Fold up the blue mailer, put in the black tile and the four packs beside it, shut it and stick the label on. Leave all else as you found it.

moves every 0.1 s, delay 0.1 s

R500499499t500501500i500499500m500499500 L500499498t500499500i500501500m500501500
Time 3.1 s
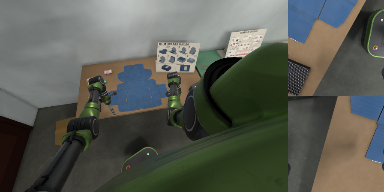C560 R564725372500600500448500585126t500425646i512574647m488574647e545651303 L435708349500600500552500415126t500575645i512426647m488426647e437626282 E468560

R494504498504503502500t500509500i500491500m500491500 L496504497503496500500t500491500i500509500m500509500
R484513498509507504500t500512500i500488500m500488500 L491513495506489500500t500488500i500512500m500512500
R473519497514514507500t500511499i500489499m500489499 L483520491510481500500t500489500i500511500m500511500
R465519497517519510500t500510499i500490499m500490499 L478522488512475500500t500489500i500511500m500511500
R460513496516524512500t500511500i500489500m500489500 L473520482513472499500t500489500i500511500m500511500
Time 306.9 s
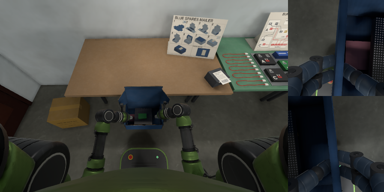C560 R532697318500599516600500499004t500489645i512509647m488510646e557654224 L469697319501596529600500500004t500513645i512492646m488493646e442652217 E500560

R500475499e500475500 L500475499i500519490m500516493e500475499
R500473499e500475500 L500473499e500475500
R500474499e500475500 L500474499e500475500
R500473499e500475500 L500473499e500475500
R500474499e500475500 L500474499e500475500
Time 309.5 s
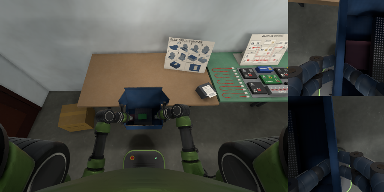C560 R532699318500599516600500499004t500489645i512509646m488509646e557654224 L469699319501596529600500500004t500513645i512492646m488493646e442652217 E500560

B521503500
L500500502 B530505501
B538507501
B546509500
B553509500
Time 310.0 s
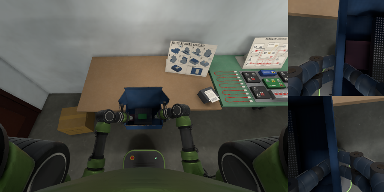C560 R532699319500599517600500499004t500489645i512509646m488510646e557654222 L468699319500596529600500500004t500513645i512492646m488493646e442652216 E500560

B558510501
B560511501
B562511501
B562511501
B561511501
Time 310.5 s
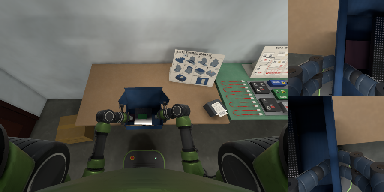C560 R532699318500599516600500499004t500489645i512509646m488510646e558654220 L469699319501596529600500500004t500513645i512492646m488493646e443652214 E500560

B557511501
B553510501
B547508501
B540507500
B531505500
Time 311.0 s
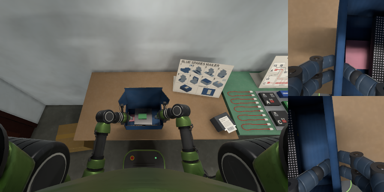C560 R532699318501599516600500499004t500489645i512509646m488510646e558654220 L469699318501596529600499500004t500513645i512492646m488493646e443652213 E500560

B522504500
B512502500
hold
hold
hold
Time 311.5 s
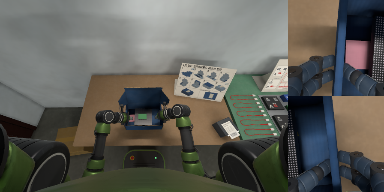C560 R532699317500599516600500499004t500489645i512509646m488510646e558654222 L469699318501596529600499500004t500513645i512492646m488493646e442651215 E500560

hold
hold
R503507510 L503506511
R506514518501500500500 L506513520502501500500
R506520524502500500500 L505519526
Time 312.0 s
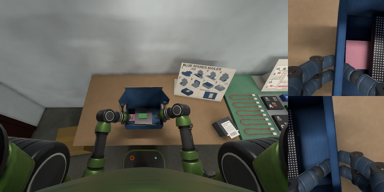C560 R533700320500599516600500499004t500489645i512509646m488509646e557654224 L469700320501596529600500500004t500513645i512492646m488493646e442652218 E500560

R503521524503500500500 L503521526503501500500
R501522524504500500500 L501522525503500500500
R500523524 L500523523503500500500
R500524522503500500500 L500523523504500500500
R500524521503500500500 L500523521
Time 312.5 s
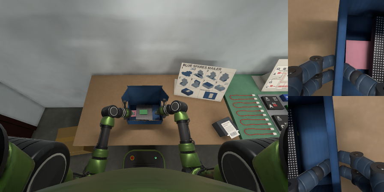C560 R534711331500598520600500499004t500489645i512509646m488509646e556655233 L470711332501595532600500499004t500513645i512492646m488493646e443654228 E500560

R500523516 L500523516
R500521511 L500521511
R500515505 L500515505501500500500
R500508501 L500508501
R500503499 L500503499
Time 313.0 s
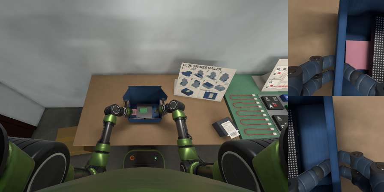C560 R534720337500598522600500499004t500489645i512509646m488509646e556656239 L470720338501594534600500499004t500513645i512492646m488493646e444656234 E500560

R500500499501500500500
hold
hold
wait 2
R500499498 L500498498
hold
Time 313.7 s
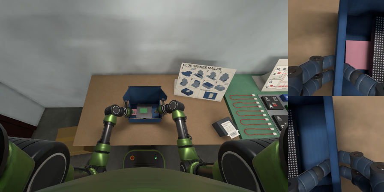C560 R534721337500598522600500499004t500489645i512509646m488509646e556656239 L470721339501594535600500499004t500513645i512492646m488493646e444656234 E500560

R500498498
L500499498
hold
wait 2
R500500499 L500499499
R500501499 L500501499
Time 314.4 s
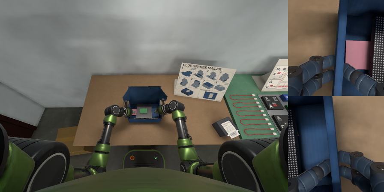C560 R534721337500598522600500499004t500489645i512509646m488509646e556656239 L470721338501594535600500499004t500513645i512492646m488493646e444656234 E500560

R500502499 L500502499
R500503499 L500503499
R500503499 L500502499
R500503499 L500503499
R500499499 L500499499
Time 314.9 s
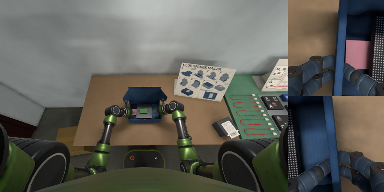C560 R534722337500598522600500499004t500489645i512509646m488509646e556656239 L470722338501594535600500499004t500513645i512492646m488493646e444656234 E500560

hold
hold
R500499499
hold
hold
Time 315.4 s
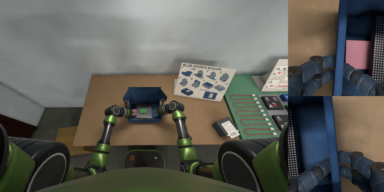C560 R534722337500597522600500499004t500488645i512509646m488510646e556656239 L470722338501594535600500499004t500514645i512492646m488493646e444656234 E500560

Rt500516493i500482491m500486494 Lt500483493i500517491m500514493
Rt500507498i500492497m500494498 Lt500493498i500507497m500506498
Rt500499500i500501500m500501500 Lt500501500i500499500m500499500
Rt500498500i500502500m500502500 Lt500502500i500498500m500498500
Rt500497500i500503500m500503500 Lt500503500i500497500m500497500
Rt500497500i500503500m500503500 L500500499t500503500i500496500m500496500
R500500499t500490500i500511500m500510500 Lt500507500i500491500m500490500
Ri500511500m500510500 Lt500505500
Rt500493500m500508500 Lt500502500i500494500
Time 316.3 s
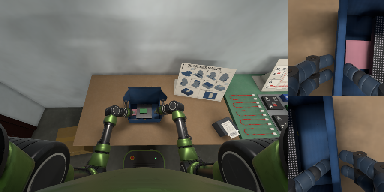C560 R534722337500597522600500499016t500482646i512515647m488515646e556656239 L470722338501594535600500499015t500519645i512487646m488487646e444656234 E500560

Rm500505500
hold
hold
R500498499 L500499499
R500489497 L500498494502500500500
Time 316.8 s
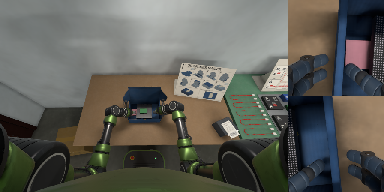C560 R534722337500597522600500499031t500475646i512523647m488524646e556656239 L470722338501594535600500499023t500521645i512481646m488480646e444656234 E500560

R500476496t500498500i500502500m500502500 L500496487505499500500
R501460498499501503500t500492500i500508500m500507500 L501495481507499500500
R502449503499501507500 L501494480508499500500t500498500i500502500m500502500
R506440511498502513500 L501495485506500500500t500495500i500504500m500504500
R510437518497502518500 Lm500504500
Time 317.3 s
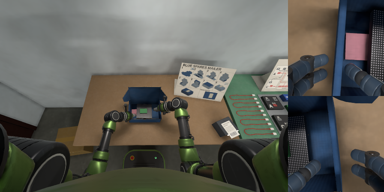C560 R534708338495597522600505498044t500469646i512530647m488530646e556656238 L471720333500591542600500500022t500520645i512482646m488481646e443654226 E500560

R516435524495502522500 Lt500495500i500504500m500504500
R520436526495502525500 Lt500495500i500504500m500504500
R524437527495502525500 Lt500495500i500504500m500504500
R524439525495501524500 Lt500501500i500504500m500504500
R520447522495500520500 L500501499t500501500i500504500m500504500
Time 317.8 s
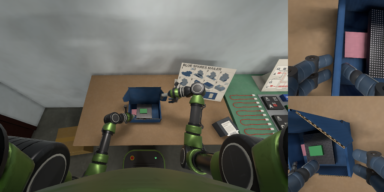C560 R541679348463591517592539493047t500467646i512531647m488531646e557656253 L471720332500590544600500499009t500514646i512487646m488487646e442654223 E500560

R513458518495500515500 L499502499i500504500m500505500
R507474511496500509500 L499503499i500499500m500505500
R503487505 L500503499t500493497i500504498m500504498
Lt500484493i500511495m500510495
Lt500477488i500517492m500516491
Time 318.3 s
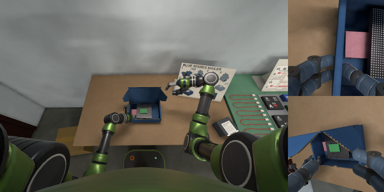C560 R546665354447584512584554491047t500467646i512531647m488531646e563653267 L471721332500590544600500499006t500514645i512490646m488491647e442654223 E500560

hold
Lt500480490m500516492
hold
Rt500498500i500502500m500503500
R498500502499503505500t500495500i500505500m500505500 L499501498
R497502506497506511500t500496500 L499502498
R496503509496509516500 L499503498
R495503511495510518500 L500505498
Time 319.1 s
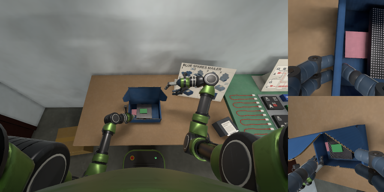C560 R545665355443581512580558487054t500464646i512535647m488535646e564653267 L471721332500590544600500499004t500512644i512491645m488491646e442654223 E500560

R494503511495511518500 L500505498500500500500
R493504511495511518500t500503500i500497500m500498500
R485504508498507515500t500504499i500497499
R475503506502502510500t500502500i500498500m500499500
R463501503506497505500t500504500i500496500m500497500
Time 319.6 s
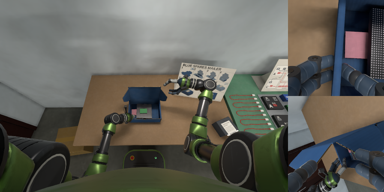C560 R542667360425564517559576472052t500466645i512534647m488534646e563653266 L471722332500590545600500499004t500512644i512491645m488491645e442654224 E500560

R456501501508494502500t500499500i500499500m500499500 L499504498
R459503497511491501500t500499500
R468505492514488501500t500499500m500499500
R481506486517486500500
R491507482520485499500t500501500i500499500
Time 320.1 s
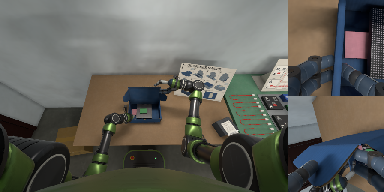C560 R525668361421558517557581488049t500466645i512532647m488533646e560654265 L471722332500590544600500499004t500512644i512491645m488491645e442654224 E500560

R497508481522484497500t500503500i500497500m500498500
R499508482522484495500t500507499i500494499m500496499
R500508485522485493500t500510498i500492499m500493499
R500508487521485492500
R501505490516491488500t500505499i500496499m500497500
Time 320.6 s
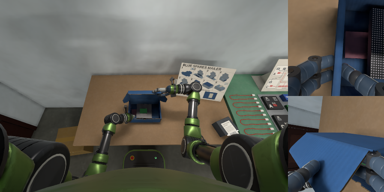C560 R523671354420557517560577524044t500469645i512530646m488530646e560654264 L471722332500590544600500499004t500512644i512491645m488491645e442654224 E500560

R502500493510500483500t500499500i500501500m500502500
R503495496505508479500t500493501i500505500m500508501
R503492497503512477500t500496501i500502500m500505501
R504491497502513476500t500492501i500505500m500508501
R504492497501514476500m500504500
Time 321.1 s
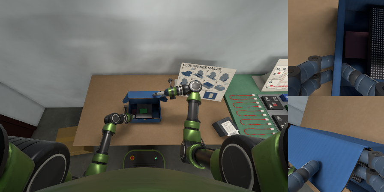C560 R524672351437573526576553537050t500466645i512535647m488531646e558655259 L471722332500590544600500499004t500512644i512491645m488491645e442654223 E500560

R506493497499515478500t500487500i500509499m500511500
R507497497497516480500t500493500i500503499m500504500
R511503498495514489500t500487499i500509500m500511500
R514510498493510498500t500492499i500503500m500505500 Lt500481491i500517492
R513518501495502509500t500486499i500510500m500512500
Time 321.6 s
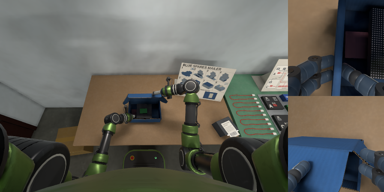C560 R528671350469589534595527516072t500453645i512543646m488541647e556656254 L471722332500590544600500499004t500512644i512491645m488491645e442654224 E500560

R508522504499494516500t500493500i500504500m500505500
R501522507504488517500t500491499i500507500m500508500
R495520508507486513500t500499500i500498500m500498500
R492517506505493503500t500507501
R492515503500503493500t500511502i500495500
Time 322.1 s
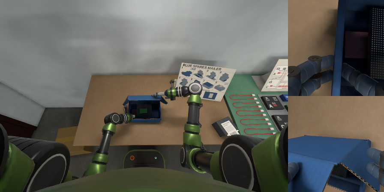C560 R530679352450581530587545523096t500437644i512551647m488551647e557656256 L471722332500590544600500499004t500512644i512491645m488491645e442654224 E500560

R493512501496511487500t500515501i500495500m500496500
R494510501494513486500t500504501i500498500m500499500
R496509501495510489500t500512501i500493500m500493500
R496511502t500519501i500489499m500488499
R497508502500502498500t500523500i500487499m500486499
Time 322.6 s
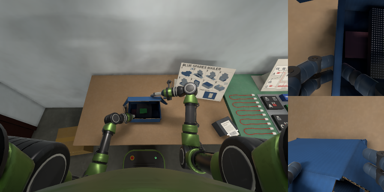C560 R529682354462587531592536513084t500443644i512544647m488545647e556656256 L470722333500589545600500499004t500512644i512491645m488491645e442654225 E500560

R500498500501498504500t500500501i500507500m500506500
R503494497502496508500t500491500i500512500m500512500 L499504499
R503493497502495509500t500487500i500512500m500512500
R502495498501496507500t500491499
Rm500502500
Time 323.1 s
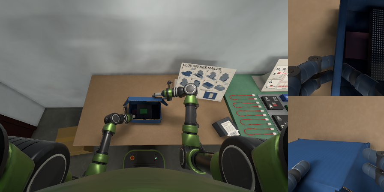C560 R529683354456585531590541515077t500452646i512546646m488546647e557656255 L471722332500590544600500499003t500512644i512491645m488491645e442654224 E500560

hold
R499499499
Rt500499500
Rt500500501
Rt500501500
R501497502
R505491509t500502500
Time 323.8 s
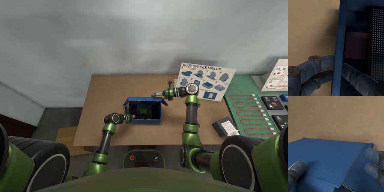C560 R529683353453583530588544516083t500448645i512548646m488548647e557656255 L471722332500590544600500499003t500512644i512491645m488491645e442654224 E500560

R508484516
R510478520t500502500
R508471520
R504462516
R496455510t500505500i500494500m500495500
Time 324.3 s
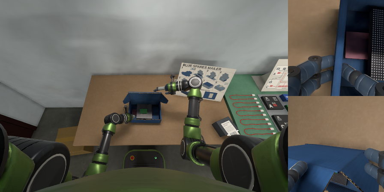C560 R532674361453583530588544517081t500450645i512548646m488548647e559654263 L471722332500590544600500499003t500512644i512491645m488491645e442654224 E500560

R486453501499500499500t500505500
R474455493498500499500t500505500i500494500m500495500
R464459484497501498500t500505500i500495500m500495500
R456463480496502498500t500505500i500495500m500495500
R451470477496502498500t500505500i500495500m500495500
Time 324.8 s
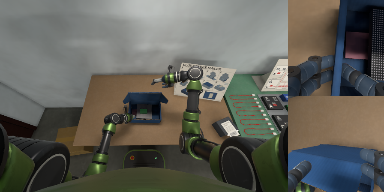C560 R523654359455585528589542515067t500457645i512541646m488542646e558653270 L471722332500590544600500499003t500512644i512491645m488491645e442654224 E500560

R450478479496501499500t500505500i500495500m500495500
R455488482496501499500t500505500i500495500m500495500
R465495487t500505500i500495500m500495500
R479499492t500505500i500495500m500495500
Rt500505500i500495500m500495500
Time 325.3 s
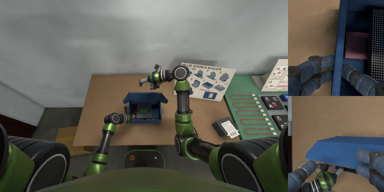C560 R504647352458588524591541510053t500464645i512534646m488535647e553653269 L471722332500590544600500499003t500512644i512491645m488491645e442654224 E500560

R498500499500500500500t500505500i500496500m500495500
Rt500505500i500496500m500495500
Rt500505500i500496500m500495500
Rt500505500i500496500m500495500
Rt500505500i500496500m500495500
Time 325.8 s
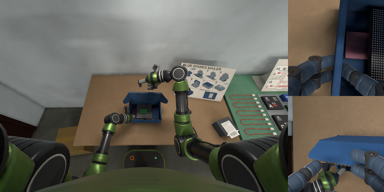C560 R503647351458588524591541510039t500472645i512527646m488527647e552653269 L471722332500590544600500499003t500512644i512491645m488491645e442654224 E500560

Rt500505500i500496500m500495500
Rt500505500i500496500m500495500
Rt500505500i500496500m500495500
Rt500505500i500496500m500495500
Rt500505500i500496500m500495500
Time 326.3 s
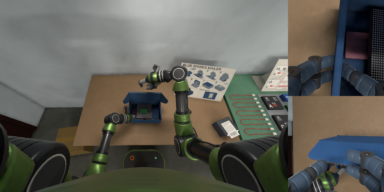C560 R503647352458588524591541510024t500479645i512522646m488520647e552653269 L471722332500590544600500499003t500512644i512491645m488491645e442654224 E500560

Rt500505500i500496500m500495500
Rt500505500i500496500m500495500
Rt500505500i500496500m500495500
Rt500505500i500496500m500495500
Rt500505500i500496500m500495500
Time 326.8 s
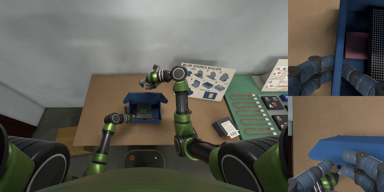C560 R503647352458588524591541510010t500487645i512516646m488513647e552653269 L471722332500590544600500499003t500512644i512491645m488491645e442654224 E500560

Rt500505500i500496500m500495500
Rt500505500i500496500m500495500
Rt500504500i500496500m500495500
R500504496501500500500i500496500m500496500
R501512490502501500500i500496500
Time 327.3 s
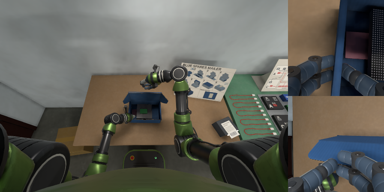C560 R503647352458588524591541510000t500494645i512510646m488506647e552653269 L471722332500590544600500499003t500512644i512491645m488491645e442654224 E500560

R501518486502501500500i500496500
R501521485503502500500i500496500
R500519489t500504498i500498499m500496498
R500517495t500511495i500494497m500491496
R499514499t500517491i500489494m500486493
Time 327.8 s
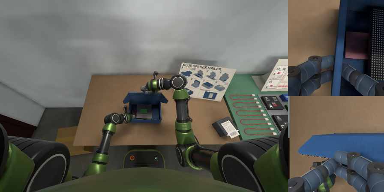C560 R503655347458587527591541510000t500495645i512506646m488504647e553655259 L471722332500590544600500499004t500512644i512491645m488491645e442654224 E500560

R499512500501500500500t500521487i500485492m500482490
R500511497t500518489i500487493m500484491
R500511495502500500500t500518489i500487493m500484491
R500512493503500500500
R500514493505500500500
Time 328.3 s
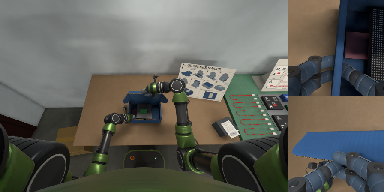C560 R503660346458586529591541511000t500500643i512503644m488502645e554656255 L471722332500590544600500499004t500512644i512491645m488491645e442654224 E500560

R500517493507500499500 Lt500482492i500517492
R500520495510500499500
R500524496512500499500
R500527497515500500500
R500529499516500500500
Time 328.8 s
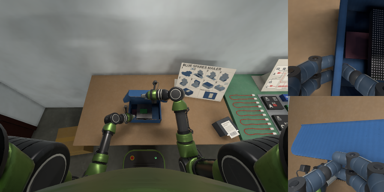C560 R503667344459582539591538516000t500500643i512503644m488502645e555656245 L471722332500590544600500499004t500512644i512491645m488491645e442654224 E500560

R500529501517500500500t500517490
R500528505518500500500
R500528508517500499500
R500526511516501499500
R500523514513501499500
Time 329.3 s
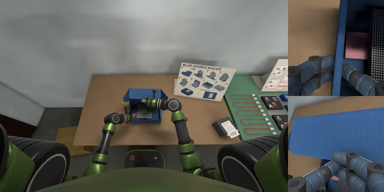C560 R503679346459569560591532526000t500500643i512503644m488502645e557655233 L471722332500590544600500499004t500512644i512491645m488491645e442654224 E500560

R500517512510501500500
R500510508505500500500
R500499499499500500500
R500489490493500500500
R500479484488500500500
